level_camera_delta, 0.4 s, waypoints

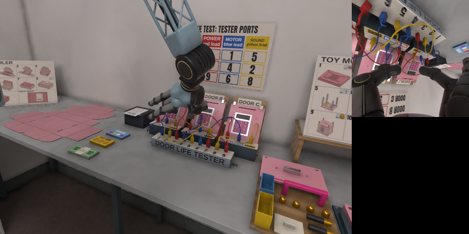R 39 245 743, -6 74 67, -100 0 -8, 40, tips 0 -33 158, 30 125 156, 0 31 160, -30 125 157. Base. Camera 402, 2 34 94, 100 -5 0

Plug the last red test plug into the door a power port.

R513496499505534499499t500500500i500500500m500499500r500500500 B500500500
